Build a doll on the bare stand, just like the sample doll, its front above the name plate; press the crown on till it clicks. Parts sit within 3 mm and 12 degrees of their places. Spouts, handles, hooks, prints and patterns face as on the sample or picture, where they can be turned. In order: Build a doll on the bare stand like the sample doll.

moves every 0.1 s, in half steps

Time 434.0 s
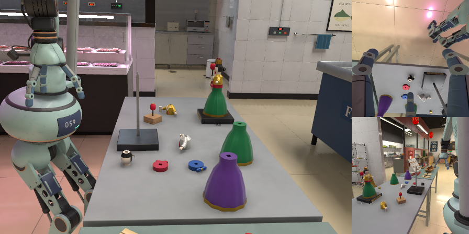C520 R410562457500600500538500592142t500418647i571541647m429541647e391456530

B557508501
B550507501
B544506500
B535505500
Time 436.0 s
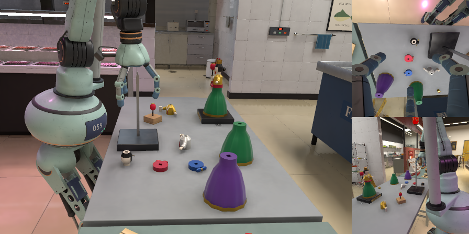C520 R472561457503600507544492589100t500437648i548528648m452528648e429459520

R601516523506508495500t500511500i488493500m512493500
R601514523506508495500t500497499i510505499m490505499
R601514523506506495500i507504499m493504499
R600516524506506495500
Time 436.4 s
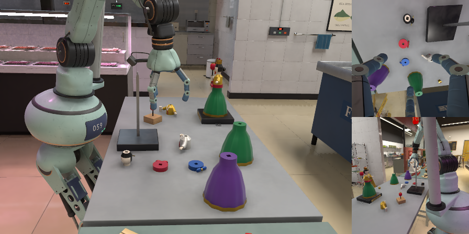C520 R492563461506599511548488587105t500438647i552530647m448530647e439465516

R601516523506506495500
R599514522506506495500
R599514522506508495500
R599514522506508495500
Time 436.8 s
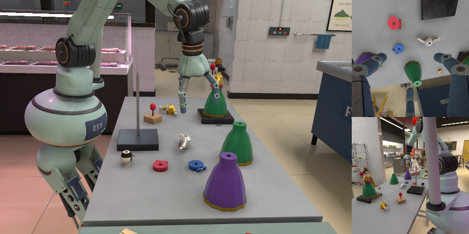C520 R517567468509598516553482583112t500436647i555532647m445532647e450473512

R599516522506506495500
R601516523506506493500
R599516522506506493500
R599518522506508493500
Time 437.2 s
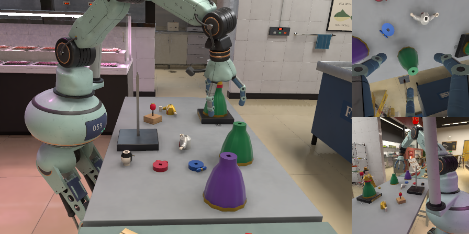C520 R539570473513597520556476579112t500436647i555532647m445532647e462484510

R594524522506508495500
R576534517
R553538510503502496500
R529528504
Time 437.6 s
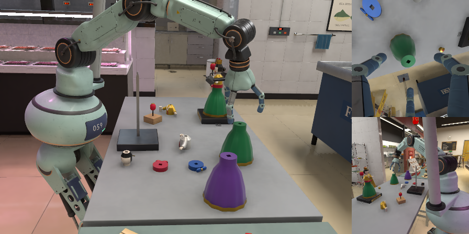C520 R553577476515596522558473577112t500436647i555532647m444532647e472498508

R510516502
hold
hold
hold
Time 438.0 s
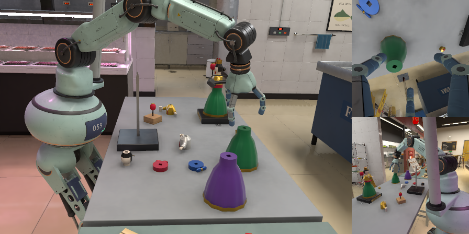C520 R555579476516596522558472577112t500436647i555532647m444532647e473500508

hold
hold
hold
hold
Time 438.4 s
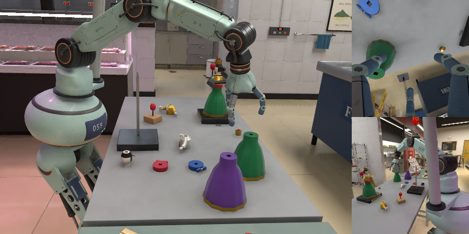C520 R554579476516596522558472577112t500436647i555532647m444532647e473500508

hold
R500496500500506500500
R500490500500512500500
R500480500500520500500
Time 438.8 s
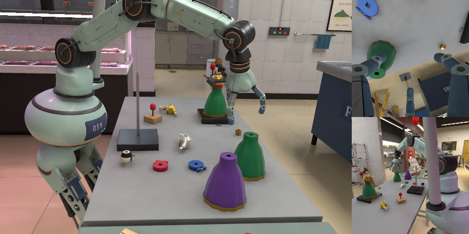C520 R555578476517596522561472574112t500436647i555532647m444532647e472498508

R499470498500528500500
R499466494500532500500
R499468487500534500500
R499476478500536500500
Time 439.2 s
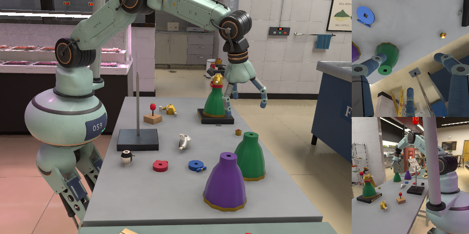C520 R554570474523596516579472555112t500436647i555532647m445532647e469493510

R502484471499536498500
R500496467500536500500
R500508467498536501500
R501518469498534501500
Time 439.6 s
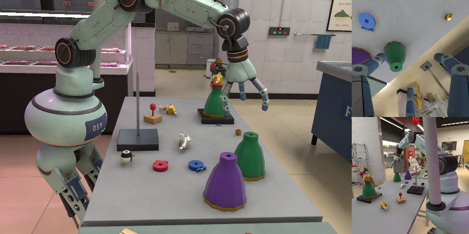C520 R555570468526596510590473534112t500436647i555532647m445532647e468492509

R500522471500534500500
R500530476500528500500
R501534482500520500500
R501528488500512500500
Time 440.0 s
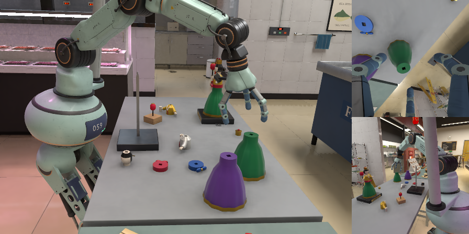C520 R555577462527596504595473513112t500436647i555532647m445532647e469494508

R500518496
hold
hold
hold
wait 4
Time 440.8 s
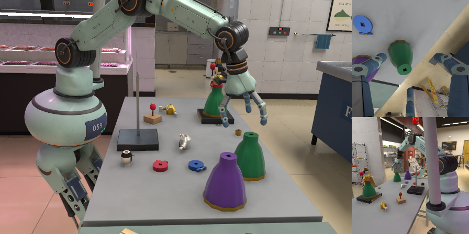C520 R555578462527596504595473513112t500436647i555532647m445532647e469495507

R502500499500506500500t500513500i490494500m510494500
R502500499500514500500
R502500499499522498500i490494500m510494500
R501502497499528498500t500504500i490494500m510494500
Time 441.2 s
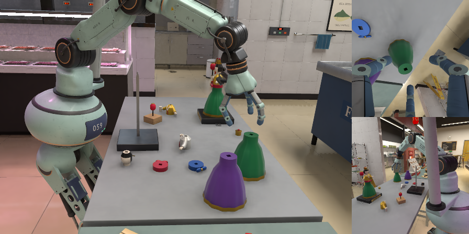C520 R555578461528596500596472501089t500448647i546526647m454526647e469494508

R501502497500532500500t500502500i490494500m510494500
R503500496500536500500t500503500i496498500m504498500
R505500496500538500500t500506500i496498500m505498500
R503500496500538500500t500503499i495498499m505498499
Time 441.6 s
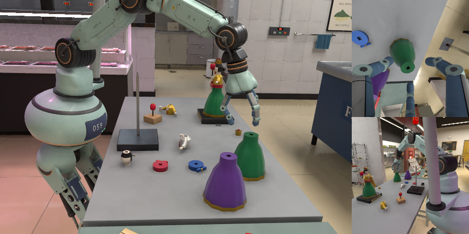C520 R556578460527596493593472474075t500453647i538522647m462522647e469493510

R503500496500538500500t500513498i480489495m519489495
R503500496500538500500t500503500i497498500m503498500
R505502497500538500500t500515497i486491496m514492496
R505502497500538500500t500499501i509505502m491505502
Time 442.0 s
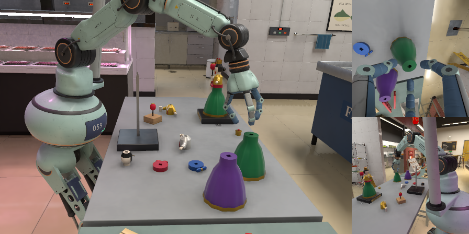C520 R557579459524596485581472449048t500463645i526515644m474515644e470493512

R503502496500538500500t500498501
R503502496500536500500
R503502496498536501500
R503502496498538501500t500499500
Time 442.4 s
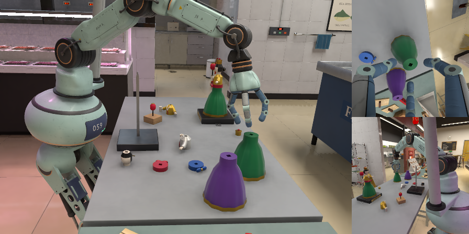C520 R557579458519596480566472430066t500459647i535520646m464520646e472495513

R505502496500538500500
R505502496500538500500
R503506496500534500500
R503512496500530500500
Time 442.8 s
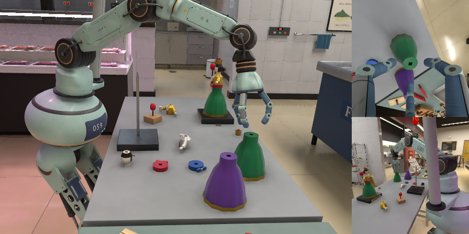C520 R557580457512596475542472413067t500458647i536521646m464521646e475499513

R503536496500518500500
R502556499500506500500
R500552500
R500532500
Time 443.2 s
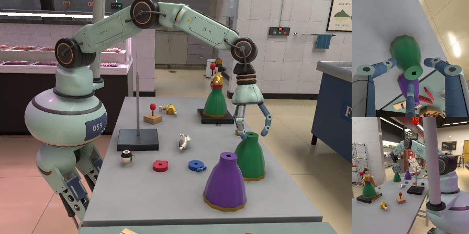C520 R558590457510596474537472411067t500458647i536521646m464521646e478504512

R500514500
hold
hold
hold
Rt500512500i490494500m510494500
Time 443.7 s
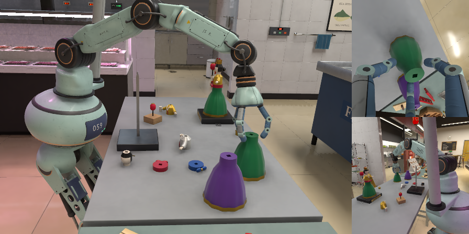C520 R558591457510596474537472411067t500458647i536521646m464521646e478505512

hold
Rt500513500i490494500m510494500
Rt500513500i490494500m510494500
Rt500513500i500501500m500501500
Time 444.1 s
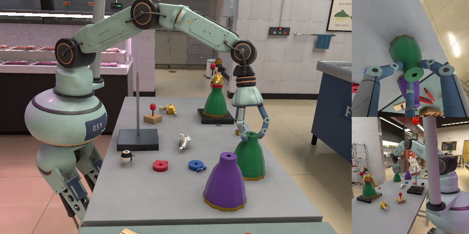C520 R558591457510596474537472411041t500476647i527514647m473514647e478505512

Rt500502498i494498498m505498498
Rt500509494i480490491m519490491
Rt500519488i466481480m534480480
Rt500526484i461479473m540479473
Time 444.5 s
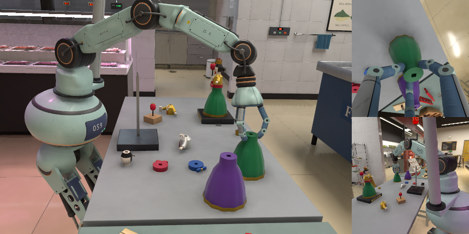C520 R558591457510596474537472411037t500478645i526512646m473512646e478505512

hold
Ri462481474
Rt500524486
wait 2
R500490500
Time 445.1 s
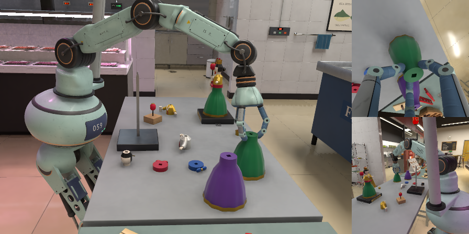C520 R558591457510596474537472411036t500479644i525512646m474513646e478505512

R498476501
R488456503500504500500
R477438508500510500500
R461424516500516500500i461482475m540481474
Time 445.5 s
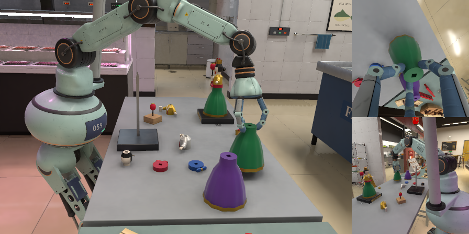C520 R555582458509596474534472410036t500479644i525512646m474513646e475499514

R446422525500518500500
R436426528500520500500
R430428530501522502500
R424432531501522502500
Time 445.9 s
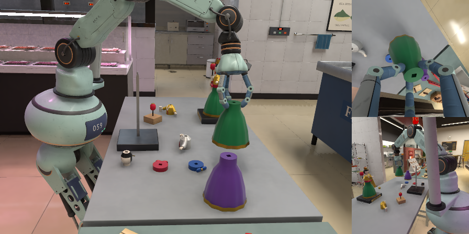C520 R542565464506596472520472406036t500479644i525512646m474513646e464481520

R425436533501522502500
R420436533501522502500
R419438533501522502500t500523487i461483474m540482473
R419440533501522502500
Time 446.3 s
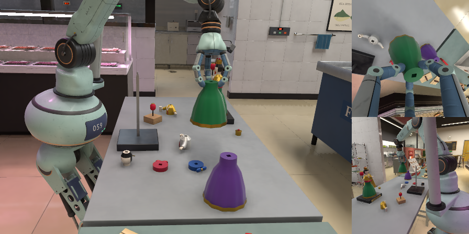C520 R527554470502596472507472404036t500479644i525512646m474513646e450467527

R421442534501522502500
R421440534501522502500
R420440533501522502500
R420440533501522502500
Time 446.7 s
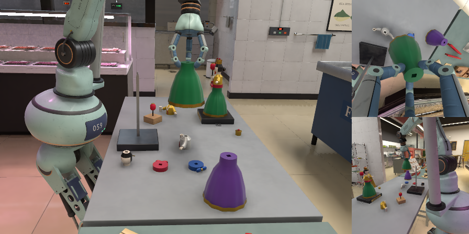C520 R507539478497596472489472405036t500479644i525513646m473513646e434457535

R422440532501522502500
R420438533501522502500
R421440534501522502500
R427444532501520502500
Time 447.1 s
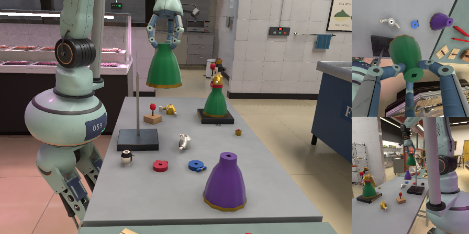C520 R492527484493596473476472407036t500479644i525513646m474513646e419452543

R432448529501518502500t500522488m541482473
R448460522501512502500
R468476513
R486488504
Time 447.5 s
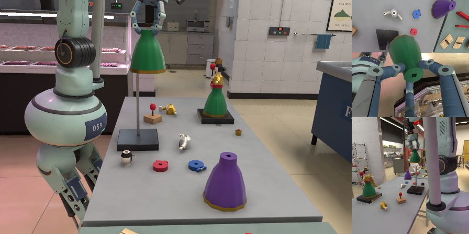C520 R478517490490596474466472410036t500479644i525513646m474513646e408450549

hold
hold
Ri460483473m541482472
hold
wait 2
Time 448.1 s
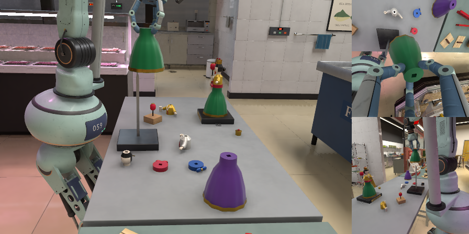C520 R477517490489596474466472410036t500479644i525513646m474513646e408450549

hold
R494500511
R486500526
R473500550499500498500t500521489m542483471
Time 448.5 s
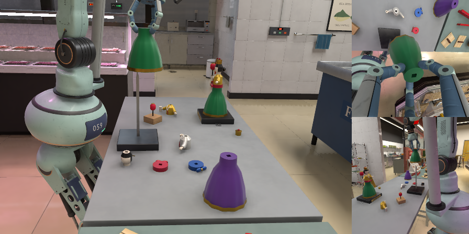C520 R475517494489596474466472410036t500479644i525513646m474513646e406450550

R464502570
R462510571
R470518558
R483524534
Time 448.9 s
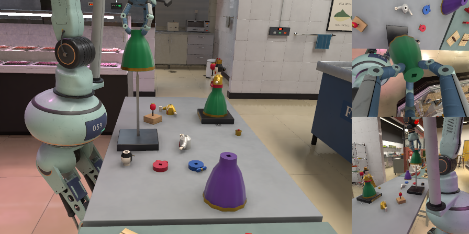C520 R468520508490596473466471411036t500479644i525512646m474513646e393450553

R494526511
R501524502
R500520500
R500516500
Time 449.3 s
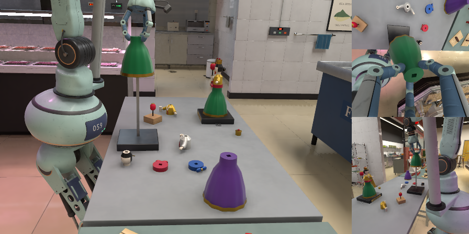C520 R468525509490596474466472410036t500479644i525512646m474513646e393450552

R500512500
R500508500
hold
hold
Rt500520490
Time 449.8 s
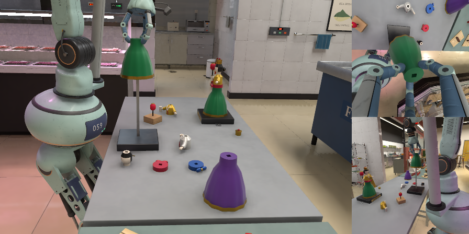C520 R468527509490596474466472410036t500479644i525512646m474513646e393450552

R500500500t500518492i462486476m539484475
R500510500t500514494i466488481m535487480
R500526500t500511496i469490484m532489483
R500552500t500509496i471492486m530491485
